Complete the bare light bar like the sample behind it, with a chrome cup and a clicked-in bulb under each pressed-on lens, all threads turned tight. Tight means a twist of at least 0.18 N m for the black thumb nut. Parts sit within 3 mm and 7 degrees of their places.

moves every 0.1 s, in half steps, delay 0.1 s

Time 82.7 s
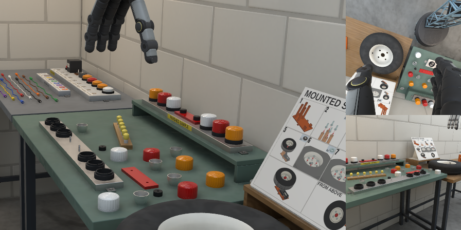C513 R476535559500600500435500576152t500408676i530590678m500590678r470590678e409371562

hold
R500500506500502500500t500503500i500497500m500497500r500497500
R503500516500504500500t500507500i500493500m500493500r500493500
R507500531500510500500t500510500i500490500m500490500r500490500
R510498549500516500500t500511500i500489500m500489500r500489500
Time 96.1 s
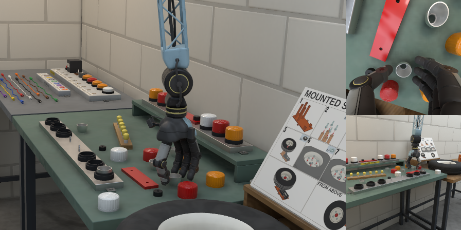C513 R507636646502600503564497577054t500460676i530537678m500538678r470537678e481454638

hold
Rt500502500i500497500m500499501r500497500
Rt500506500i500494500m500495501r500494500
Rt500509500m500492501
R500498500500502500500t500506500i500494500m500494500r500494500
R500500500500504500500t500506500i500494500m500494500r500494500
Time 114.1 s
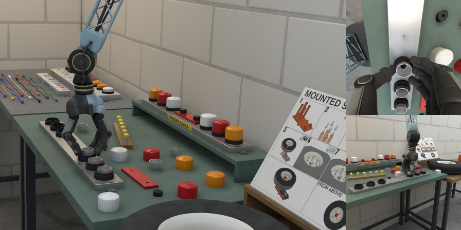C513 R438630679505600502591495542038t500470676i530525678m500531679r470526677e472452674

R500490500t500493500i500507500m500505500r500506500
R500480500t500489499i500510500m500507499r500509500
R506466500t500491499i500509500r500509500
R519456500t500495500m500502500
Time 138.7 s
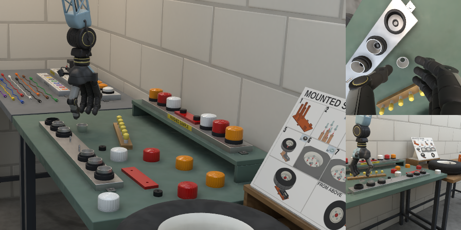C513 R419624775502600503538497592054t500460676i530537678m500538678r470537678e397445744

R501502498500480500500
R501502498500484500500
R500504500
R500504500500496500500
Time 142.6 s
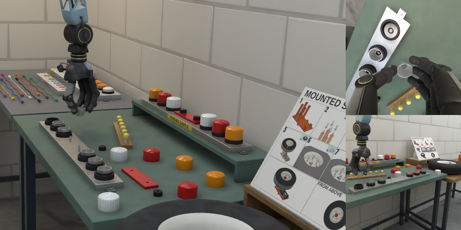C513 R415619776501600504559496580035t500474675i530522677m500531679r470523676e394440744

R447478515497538501500t500506499m500489498
R443490516500536500500t500505499i500501500m500490498r500501501
R443496514500534500500t500504499m500491498r500502501
R448500513500532500500t500503499i500502501r500502501
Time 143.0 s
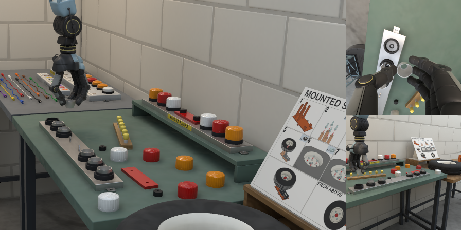C513 R402614779502600503581497558035t500473675i530522677m500531679r470523677e376436748

R452502512500524500500t500502500i500502501m500492499r500502501
R456506513500516500500t500501500i500503501m500493499e443510509
R465516510500508500500r500502500
R475524505
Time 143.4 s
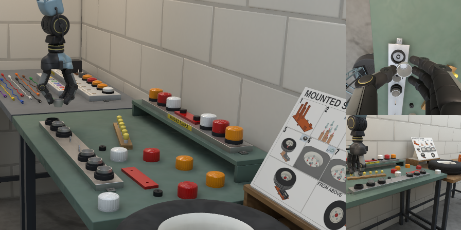C513 R393615781502600502590497544036t500472676i530524678m500530679r470525678e367437749

R489524501500500500500t500502499r500502500
R498516499i500501500
R501508498
Rt500505499i500499500m500493498r500499500
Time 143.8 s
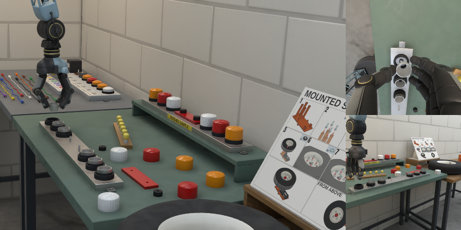C513 R390619782502600502590497543036t500470676i530525678m500530679r470526678e364441750

R500500500t500508498i500498499m500492497r500498499
Ri500497499m500491497r500497499
Rt500508498
Rt500507498i500499500m500491498r500499500
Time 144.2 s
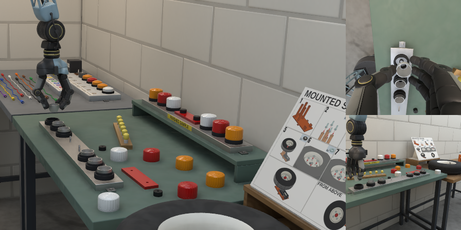C513 R390620782502600502590497543035t500472676i530524677m500530678r470525677e364442750

Rt500506498m500492498
Ri500501500
Rt500504499m500493499r500501501
R499508497
R496516492501500498500m500492498r500501500
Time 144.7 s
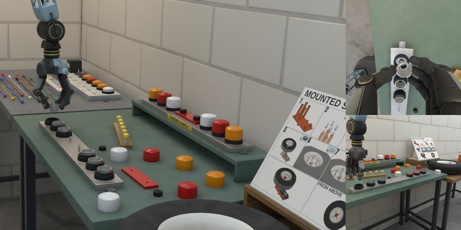C513 R390620782502600502590497543035t500472676i530524677m500530679r470524677e364442750

R494528492
R495536494501500496500t500503499m500493498
R499536496
R499530496t500504499m500492498
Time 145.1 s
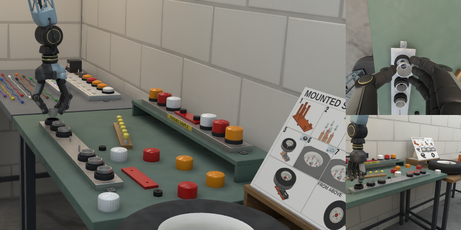C513 R389625780504600503590495543035t500472676i530524677m500530679r470525677e364446751

R501520498t500506498m500491498r500499500
R500512500t500507498i500499500
R500504500
R500502500
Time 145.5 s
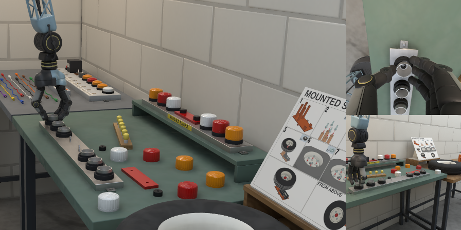C513 R389630780504600503590495543035t500472676i530524677m500530679r470525677e364451752

hold
hold
R500500500500502500500t500504499m500493498
Rt500501500m500498500
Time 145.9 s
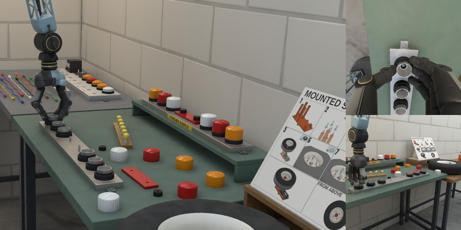C513 R389630780504600503590495543035t500472676i530523677m500530679r470524677e365451752

R500500500500504500500t500499500m500501500
Ri500501500r500501500
R500502500500502500500t500499500i500502500m500501500r500502500
R500500500500502500500t500499500
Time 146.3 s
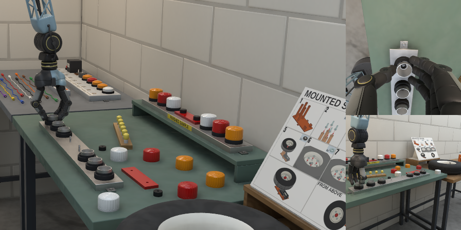C513 R389631780504600502591495541038t500470676i530524677m500532679r470525677e364451752

R500490500t500496500i500504500m500503500r500504500
R503478499t500492500i500508500m500506499r500508500
R506462500t500491500i500510501m500506499r500509501
R514450502t500494500i500509501m500503499r500508501
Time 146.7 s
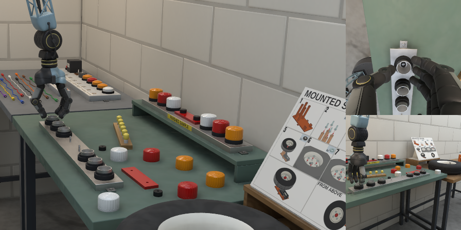C513 R389627780504600503591495541046t500466676i530529677m500535679r470530677e364449751

R541448509
R571456514m500499500
R592470520500498500500
R602482521
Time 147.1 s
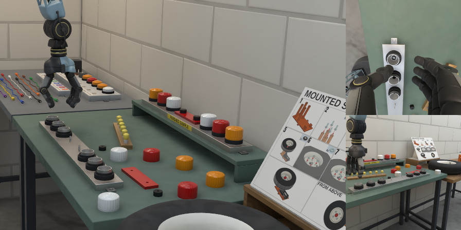C513 R400617783504600503591495541052t500462676i530536678m500537678r470536678e367441750

R602492521e545520497
R604496522e543524497
R604498522500498500500e549532497
R604500522e552532493
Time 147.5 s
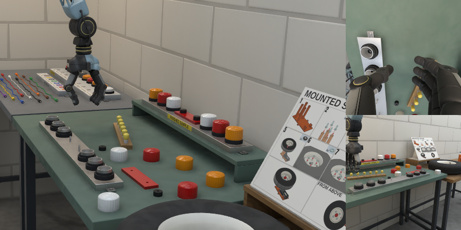C513 R426615789504600502591495542052t500462676i530536678m500536678r470536678e380446749

R599502518501498498500e550532493
R590500520e547530492
R578502518e542532492
R565506514501500498500e536530492
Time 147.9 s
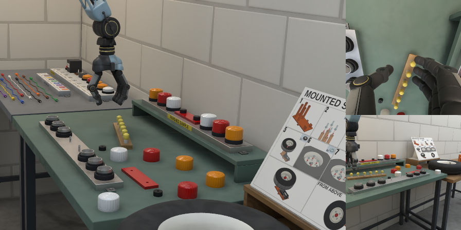C513 R444616792504600502590495543052t500462676i530536678m500536678r470536678e388451748

R547512510e525528493
R532518506
R514518502
R506514502
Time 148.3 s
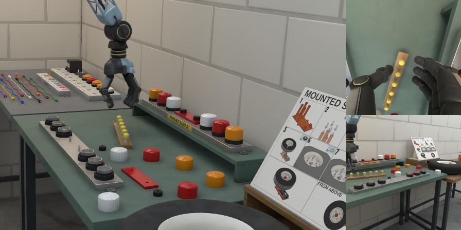C513 R453619795505600502590495543052t500462676i530536678m500536678r470536678e395459746

hold
hold
R500500500
hold
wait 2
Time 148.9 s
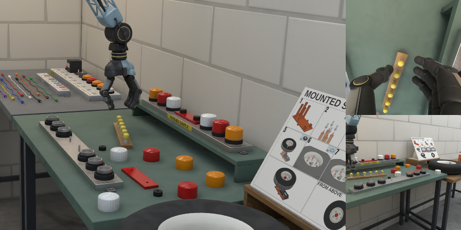C513 R453620795505600503590494543052t500462676i530536678m500536678r470536678e395460746

R497508495t500503500i500497500m500496500r500496500
R496518492t500507500i500493500m500493500r500495500
R496532492t500506500i500490500m500495500r500495500
R497540495499498502500t500505500i500495500m500495500r500495500
R497538497t500505500i500496500m500495500r500495500
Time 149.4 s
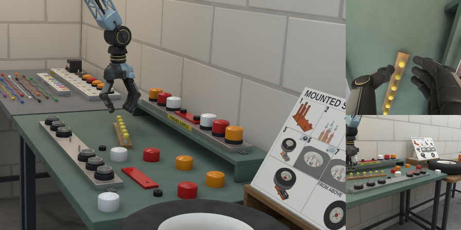C513 R452625793505600502590495543041t500467676i530529678m500531678r470532678e396466746

R499532497500500500500t500501500i500500501m500499500r500499500
R500520500t500504499i500497499m500499499r500498499
R498512499t500501500i500499500m500499500r500498500
R500506500t500502500r500499500
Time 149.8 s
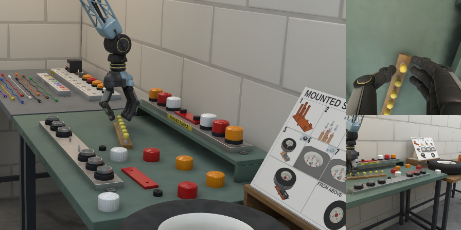C513 R452631793504600502590495543036t500470676i530528678m500528678r470529678e397470746

Rt500505499i500497500m500497500r500497500
Rt500510498i500494499m500495499r500495499
Rt500500501i500499500m500500501r500499500
Rt500499501i500499500m500499500r500499500
